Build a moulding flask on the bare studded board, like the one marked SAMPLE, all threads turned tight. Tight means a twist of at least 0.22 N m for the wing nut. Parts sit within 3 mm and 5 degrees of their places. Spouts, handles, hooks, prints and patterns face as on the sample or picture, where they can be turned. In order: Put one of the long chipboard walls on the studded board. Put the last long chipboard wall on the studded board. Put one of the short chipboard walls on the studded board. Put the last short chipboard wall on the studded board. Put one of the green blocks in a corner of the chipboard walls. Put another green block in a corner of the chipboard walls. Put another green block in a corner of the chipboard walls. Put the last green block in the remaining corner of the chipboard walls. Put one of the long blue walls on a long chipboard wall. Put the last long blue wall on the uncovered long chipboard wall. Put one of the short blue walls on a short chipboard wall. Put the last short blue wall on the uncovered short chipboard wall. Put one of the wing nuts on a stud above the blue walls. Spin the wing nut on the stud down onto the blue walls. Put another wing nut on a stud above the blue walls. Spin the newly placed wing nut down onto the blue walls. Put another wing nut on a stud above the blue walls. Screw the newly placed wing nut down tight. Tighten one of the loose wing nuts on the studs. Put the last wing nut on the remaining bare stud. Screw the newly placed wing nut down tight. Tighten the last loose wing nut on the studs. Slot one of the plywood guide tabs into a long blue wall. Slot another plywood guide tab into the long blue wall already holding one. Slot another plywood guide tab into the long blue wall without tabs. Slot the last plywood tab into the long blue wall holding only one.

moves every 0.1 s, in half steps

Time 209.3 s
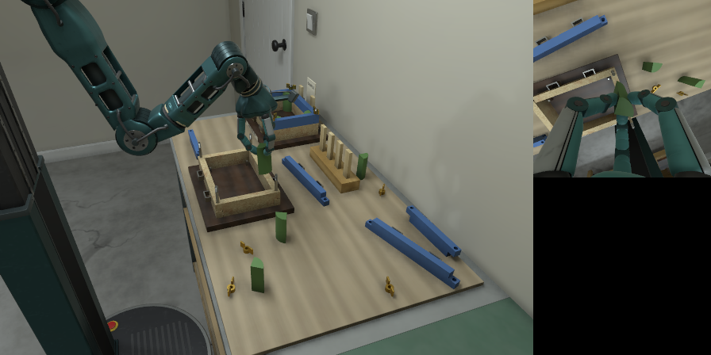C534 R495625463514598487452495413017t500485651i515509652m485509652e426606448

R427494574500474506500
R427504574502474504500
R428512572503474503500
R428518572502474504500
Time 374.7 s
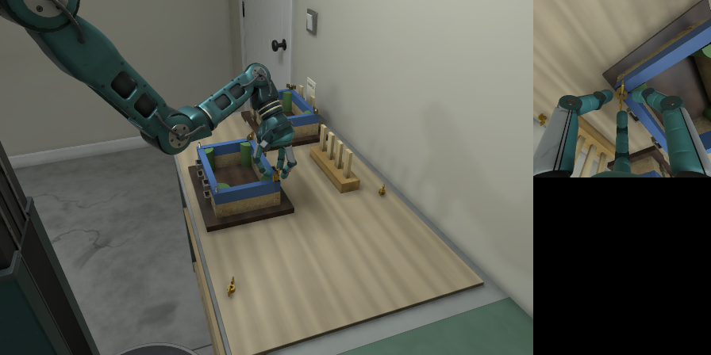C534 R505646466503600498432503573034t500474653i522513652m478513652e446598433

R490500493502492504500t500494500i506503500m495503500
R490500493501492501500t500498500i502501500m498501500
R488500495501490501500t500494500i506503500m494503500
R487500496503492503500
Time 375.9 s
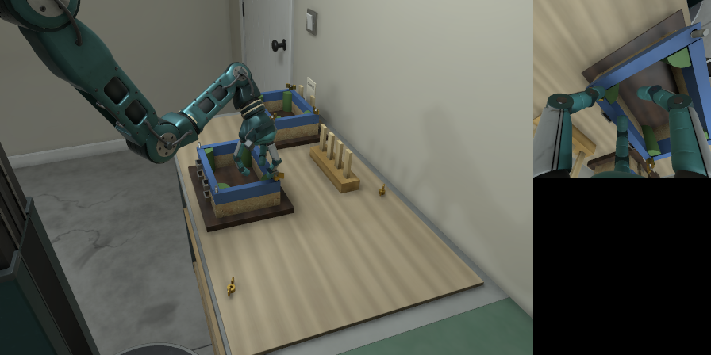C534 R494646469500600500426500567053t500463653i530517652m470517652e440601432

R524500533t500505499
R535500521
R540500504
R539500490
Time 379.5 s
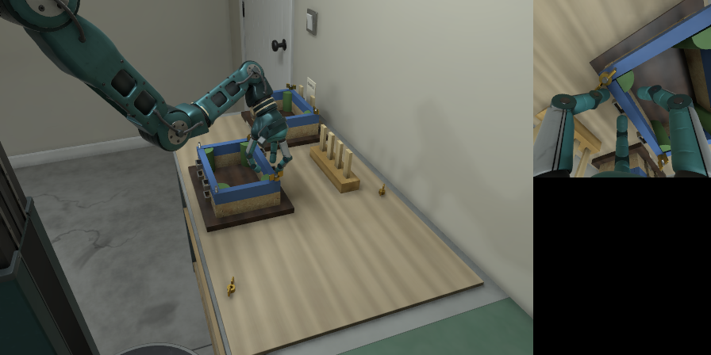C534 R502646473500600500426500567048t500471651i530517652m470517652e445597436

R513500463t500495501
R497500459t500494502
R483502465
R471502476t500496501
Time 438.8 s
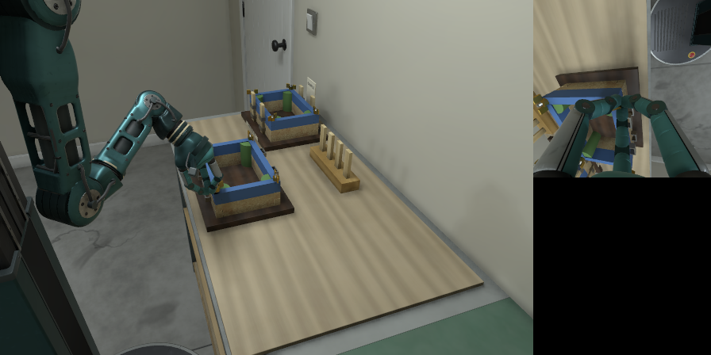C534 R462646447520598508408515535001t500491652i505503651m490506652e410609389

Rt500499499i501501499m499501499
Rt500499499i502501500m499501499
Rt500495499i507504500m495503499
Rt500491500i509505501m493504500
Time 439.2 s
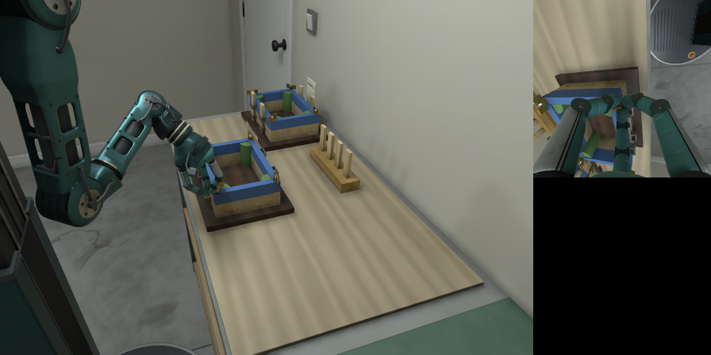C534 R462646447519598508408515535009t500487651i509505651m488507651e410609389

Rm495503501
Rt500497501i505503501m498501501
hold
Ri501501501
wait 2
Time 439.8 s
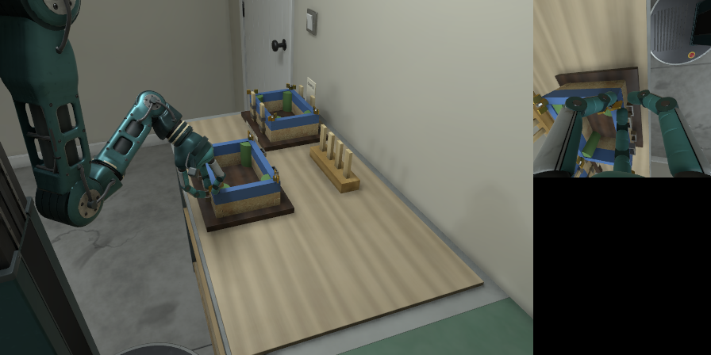C534 R462646447520598508408515535020t500482652i516509652m484509652e410609389

R500500500497496503500t500497500i502501500m498501500
R497500500496492507500
R494500500496492507500t500495500i504503500m496503500
R494500500496492507500t500498500i503501500m497501500
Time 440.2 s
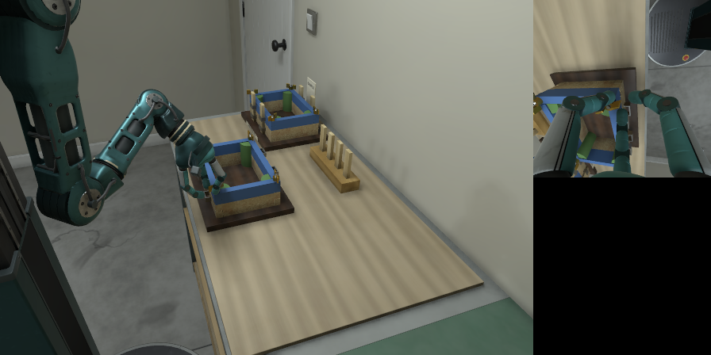C534 R461646447515599507406513531025t500479652i518510652m482510652e410609390

R494498500495490509500t500495500i505503500m495503500
R496498499495490509500t500498500i503501500m497501500
R494498500495492509500t500494500i505503500m495503500
R494498500495492509500t500497500i502501500m498501500
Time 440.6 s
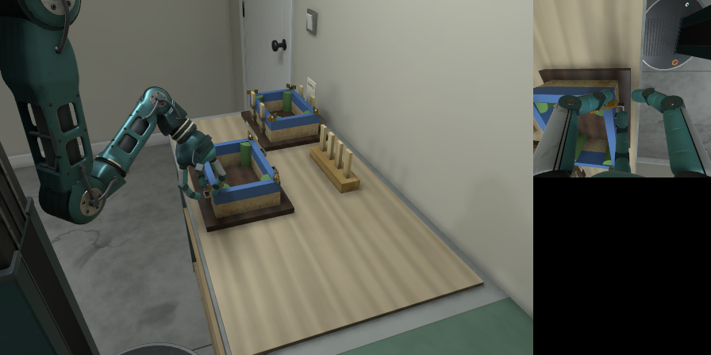C534 R460646446509599504403508524033t500475652i522513652m478513652e410610392

R496498499498490509500t500494500i505503500m495503500
R496498499498490509500t500498500i503501500m498501500
R496498499495492509500t500495500i506503500m494503500
R493498499496492507500t500496500
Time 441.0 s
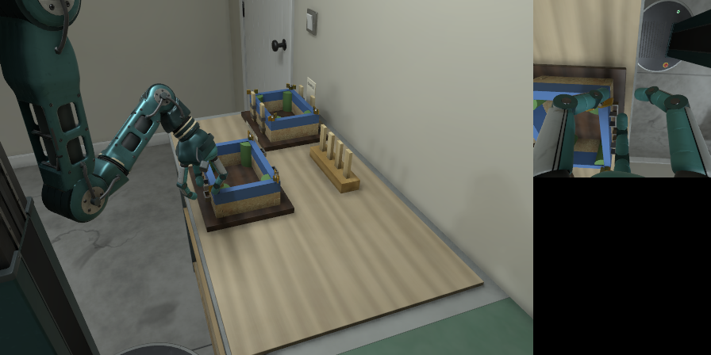C534 R458646446502600501401501517045t500469653i527515652m474515652e411610394

R487500502
R479500508499498501500
R475498518
R478500526
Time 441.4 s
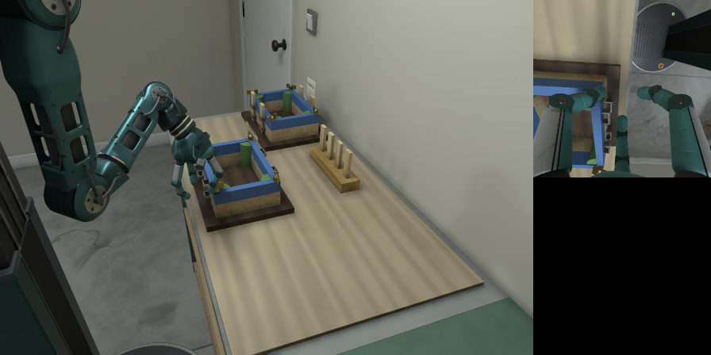C534 R454645448500600500401500514053t500464653i530517652m470517652e412610394

R489500536
R502500540t500503499
R518500536
R531500526t500501500
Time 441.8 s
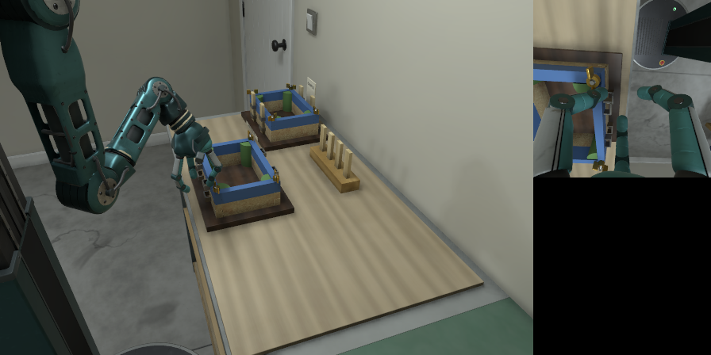C534 R454645455500600500401500515051t500468652i530517652m470517652e415610400

R537502510
R539502496t500497501
R532500480
R523500469t500495501
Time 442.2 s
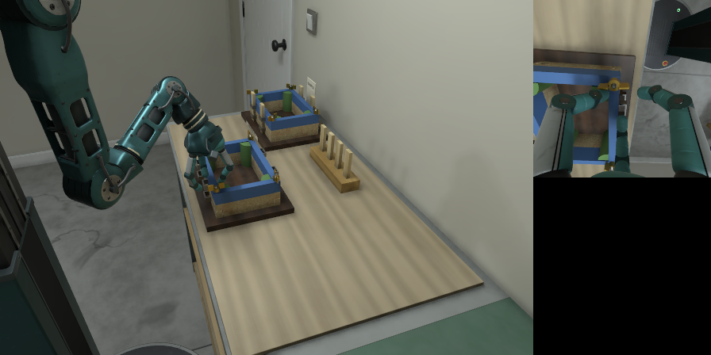C534 R462646455500600500401500514050t500469652i530517652m470517652e416610403

R508502461t500495501
R494502462
R479500470t500497501
R469500477
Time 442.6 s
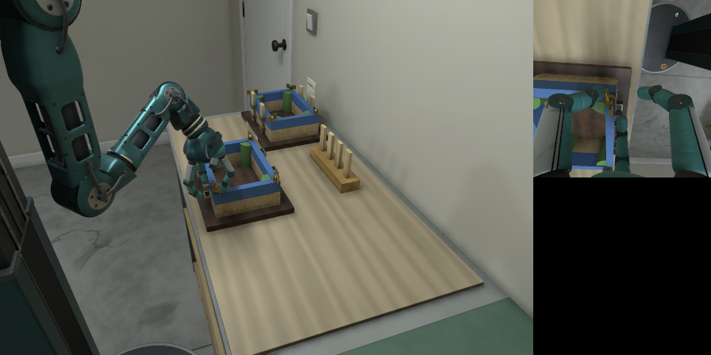C534 R461646448500600500401500514054t500463653i530517652m470517652e412610397

R464500492t500501500
R463500507t500503499
R470500524t500504499
R480500533t500505499
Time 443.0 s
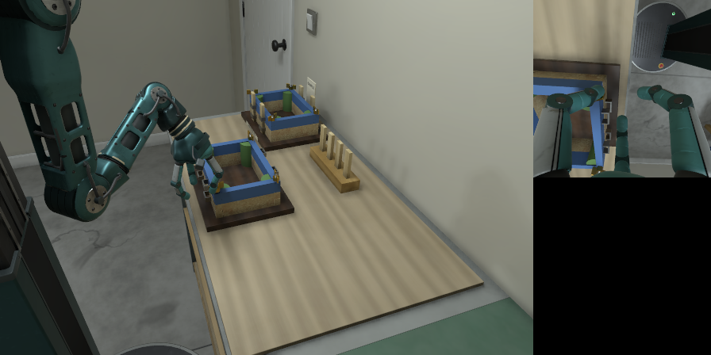C534 R455646448500600500401500514055t500461653i530517652m470517652e412610394

R494500538t500506499
R510500539501500501500t500505499
R524500533
R535502521
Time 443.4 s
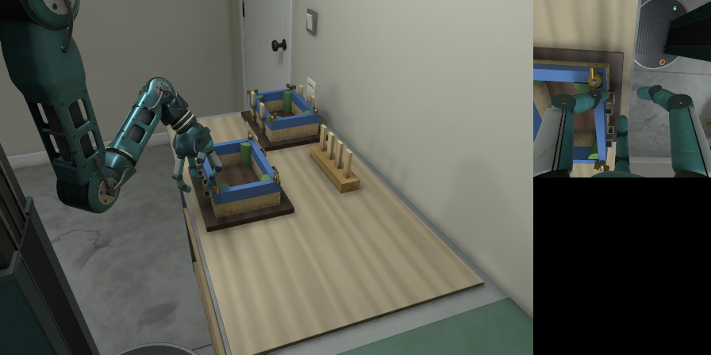C534 R455646456500600500401500515050t500469652i530517652m470517652e415610401

R538502506
R538500489t500496501
R529500475t500495501
R516500465t500494501
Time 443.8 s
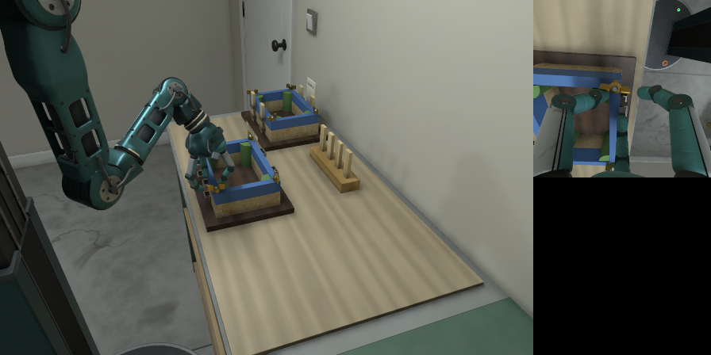C534 R462646454499600500401499515050t500469652i530517652m470517652e415610402

R500500462
R487500464t500496501
R475502471
R465502484
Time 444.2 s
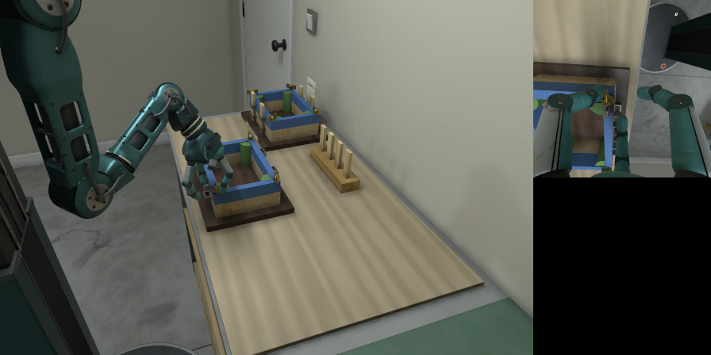C534 R460646447500600500401499514054t500462653i530517652m470517652e412610396

R463500501t500502500
R465500514t500503499
R474500528t500505499
R487500537t500506499
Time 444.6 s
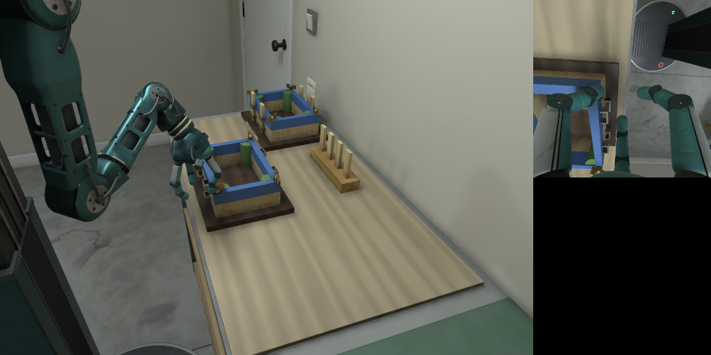C534 R454646448500600500401500515055t500461653i530517652m470517652e412610394

R503500541t500506499
R517500538t500504499
R529500527
R539500514
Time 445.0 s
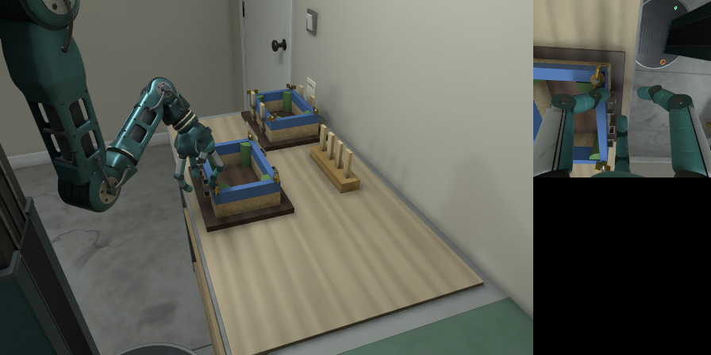C534 R456646456499600500401500515049t500470651i530517652m470517652e415610401

R538502497t500497501
R535502480t500496501
R523502469t500495501
R510500463t500495501
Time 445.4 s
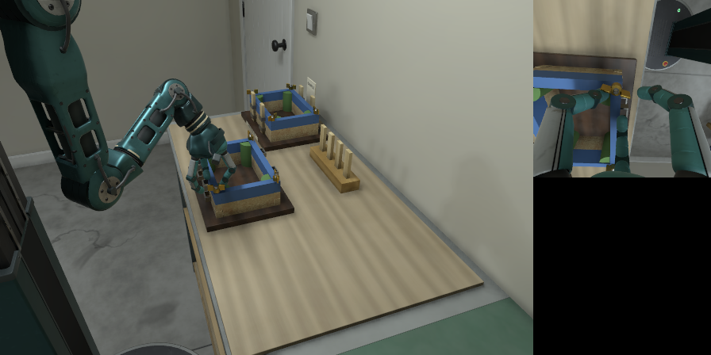C534 R463646453499600500401499514050t500468652i530517652m470517652e415610401

R493500461t500496501
R479500467t500497501
R468500479
R463500493
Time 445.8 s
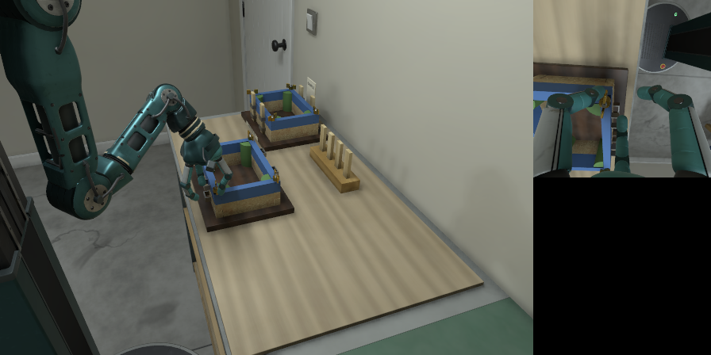C534 R459646447500600501401500514054t500462653i530517652m470517652e411610395

R465502508t500502500
R470502521t500504499
R481500532t500505499
R493500540t500506499
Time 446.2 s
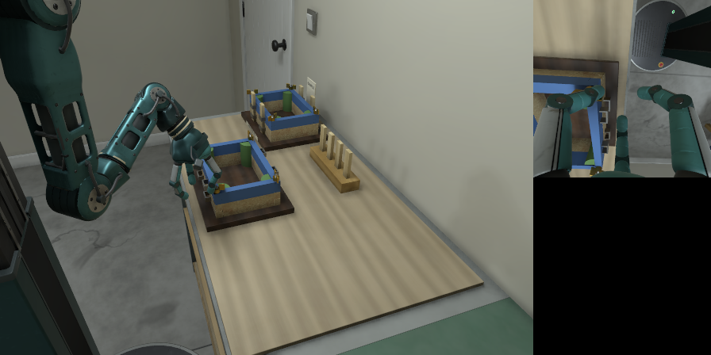C534 R453647450500600500401500515054t500463653i530517652m470517652e412610395

R510500539t500505499
R524500536
R535500521
R541500505t500498500
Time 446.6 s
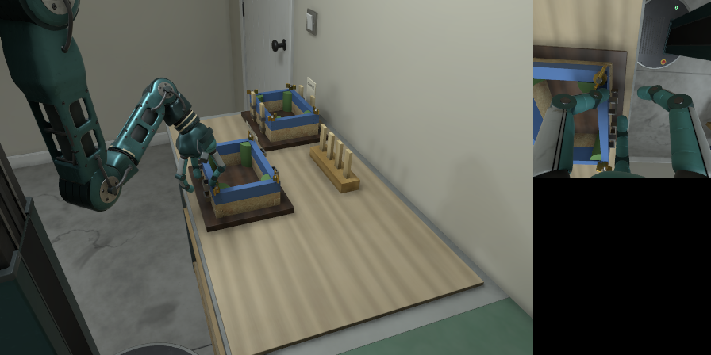C534 R457647457499600500401499515049t500470651i530517652m470517652e415610402

R538500489t500496501
R529502475t500495501
R516502465t500494501
R503500462t500495501
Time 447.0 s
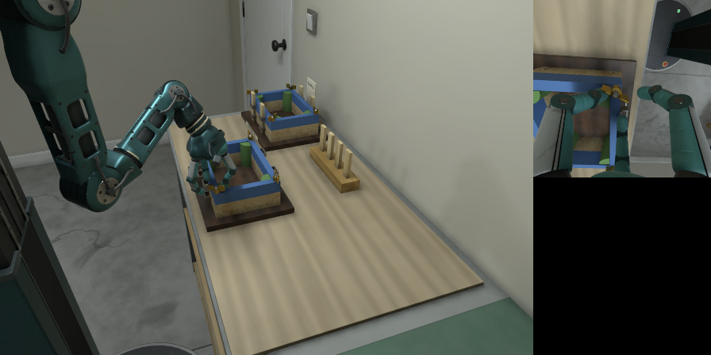C534 R463647452499600500401499514051t500467652i530517652m470517652e414610401

R486500465t500496501
R473500473
R470500486
R470500497t500502500
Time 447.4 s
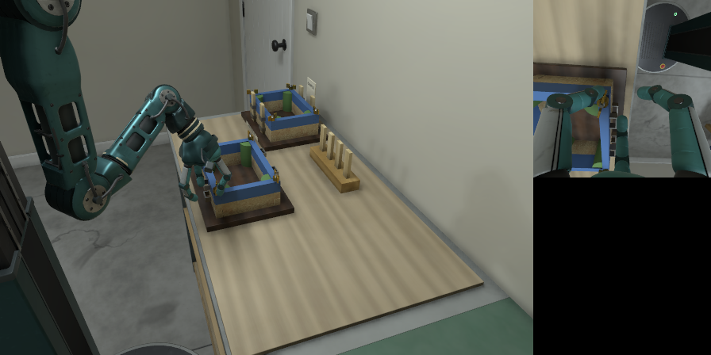C534 R459647447500600500401500514055t500462653i530517652m470517652e411610394

R476500505t500503500
R482500511t500504499
R489500509t500505499
Rt500506499
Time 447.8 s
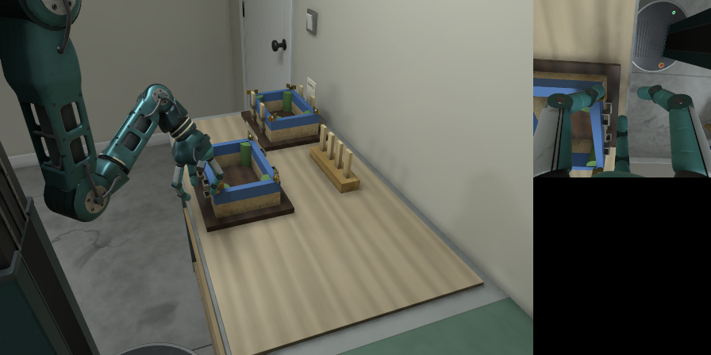C534 R455647448500600500401500515055t500462653i530517652m470517652e411610393

R499500501t500506499
Rt500506499
Rt500506498
hold
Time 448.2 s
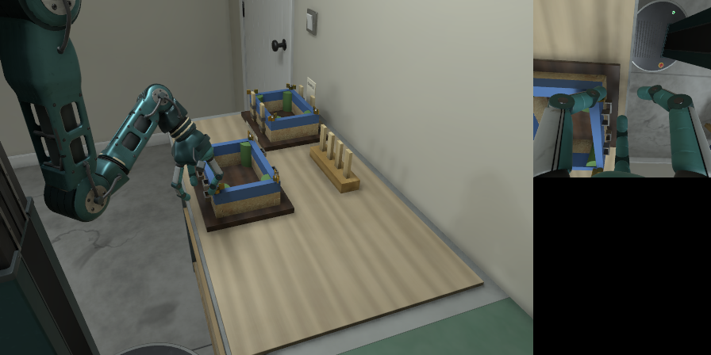C534 R455647448499600500401499515053t500465653i530517652m470517652e411610394

hold
Rt500504499
hold
hold
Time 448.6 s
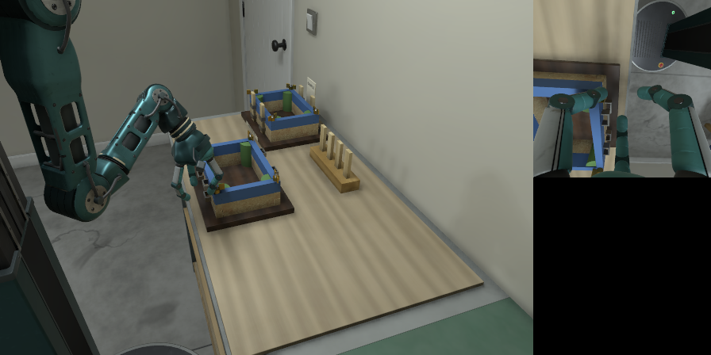C534 R455647448499600500401499515052t500466652i530517652m470517652e411610394

R497500506
R492500512
R492498514t500502500
R494498516
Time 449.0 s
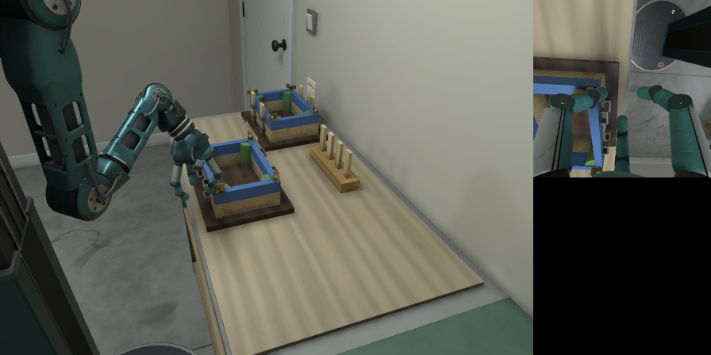C534 R454647449499600500401499515051t500467652i530517652m470517652e412610394

R496500516
R498500514
R499500513
R501498514
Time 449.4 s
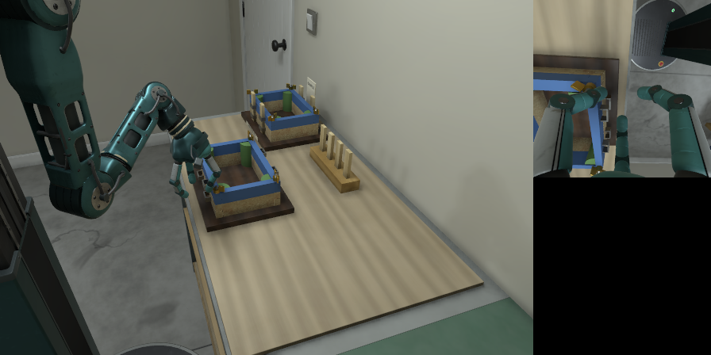C534 R453647451499600500401499515052t500466653i530517652m470517652e413610396

R501490514
R500480511
R502472510
R502470507
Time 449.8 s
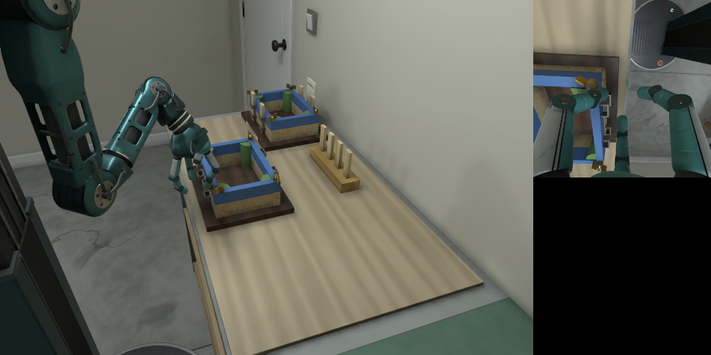C534 R453644452499600500401499515050t500469652i530517652m470517652e414610398

R502478507t500499500
Rt500498500
Rt500497500
hold
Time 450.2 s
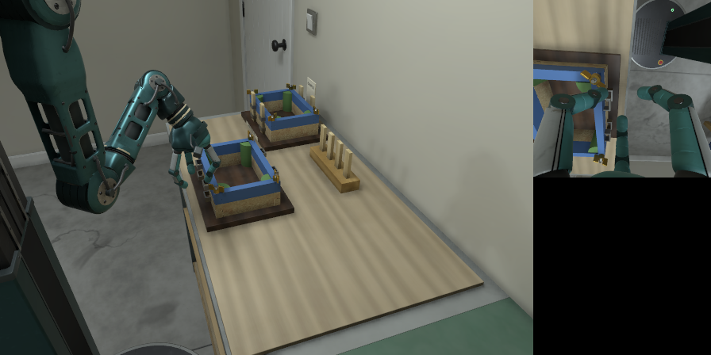C534 R453641453499600500401499515051t500467652i530517652m470517652e414610399

Rt500501500i499499500m501499500
R499494507507506501500t500508500i494496500m506497500
R499486518516516504500i493496500m507496500
R501482531523526505500t500506498i491495497m508495497
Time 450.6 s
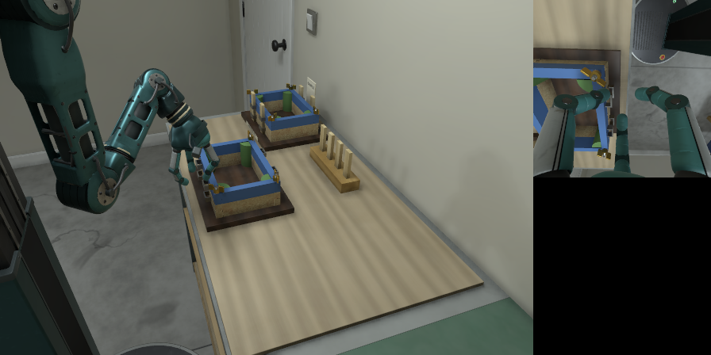C534 R453639455499600506402497520041t500472652i525515653m474515652e414610400

R501486537529532507500t500500501i499499500m501500500
R503488541534538510500t500503501i497498501m503498501
R506486544536540511500m501499501
R510484542533542511500t500501500i499499500
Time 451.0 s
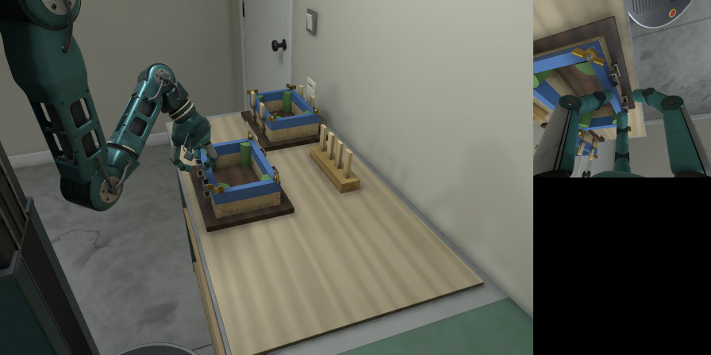C534 R454636464497595531412483544033t500476653i521512653m478513652e415610402

R513484539533542511500t500512495i485492493m514492494
R516484536533544511500t500501500i499500500m501499501
R518482533533544511500
R521480530532544513500
